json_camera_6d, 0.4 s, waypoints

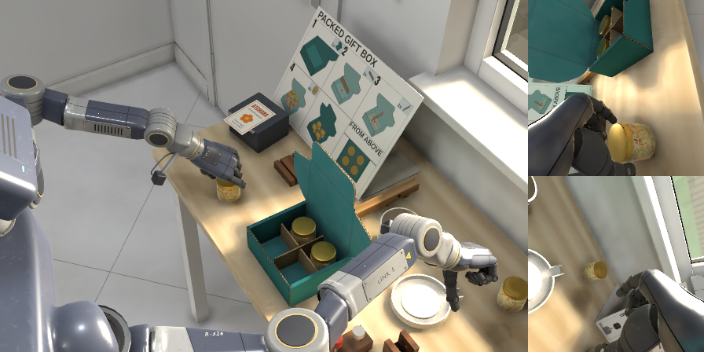R 391 217 1342, 28 85 45, 77 -48 42, 51, tips 15 1 124, 15 92 125, 7 43 74, -10 40 66, -21 39 59. L -88 10 1699, 19 33 92, -91 -30 30, 42, tips 15 -8 125, 15 -86 126, 6 -44 74, -10 -40 66, -21 -39 59. Base. Camera 2104, -1 -68 -74
{"right": {"position": [0.391, 0.217, 1.342], "rotation": [-0.573, -0.223, 0.789, 0.770, -0.478, 0.424], "gripper": 0.051, "thumb": [0.015, 0.001, 0.124], "index": [0.015, 0.092, 0.125], "middle": [0.007, 0.043, 0.074], "ring": [-0.010, 0.040, 0.066], "little": [-0.021, 0.039, 0.059]}, "left": {"position": [-0.088, 0.010, 1.699], "rotation": [-0.378, 0.894, -0.242, -0.906, -0.302, 0.297], "gripper": 0.042, "thumb": [0.015, -0.008, 0.125], "index": [0.015, -0.086, 0.126], "middle": [0.006, -0.044, 0.074], "ring": [-0.010, -0.040, 0.066], "little": [-0.021, -0.039, 0.059]}, "base": [0.000, 0.000, 0.000]}

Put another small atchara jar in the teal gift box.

{"right": {"position": [0.392, 0.217, 1.342], "rotation": [-0.573, -0.223, 0.789, 0.769, -0.478, 0.424], "gripper": 0.051, "thumb": [0.015, 0.001, 0.124], "index": [0.015, 0.092, 0.125], "middle": [0.007, 0.043, 0.074], "ring": [-0.010, 0.040, 0.066], "little": [-0.021, 0.039, 0.059]}, "left": {"position": [-0.088, 0.010, 1.699], "rotation": [-0.378, 0.894, -0.242, -0.906, -0.303, 0.297], "gripper": 0.030, "thumb": [0.015, -0.015, 0.125], "index": [0.015, -0.077, 0.125], "middle": [0.006, -0.044, 0.074], "ring": [-0.010, -0.040, 0.066], "little": [-0.021, -0.039, 0.059]}, "base": [0.000, 0.000, 0.000]}
